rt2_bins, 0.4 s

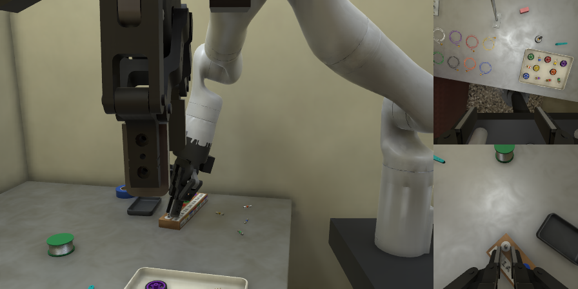R 517 -391 46, 29 17 -94, 50 -86 0, 14. L 454 165 307, 0 0 -100, 0 -100 0, 85. Camera 416 404 368, 1 -97 -23, -100 -1 0

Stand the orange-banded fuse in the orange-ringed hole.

0 121 124 145 121 143 126 213 128 128 128 128 128 128 0
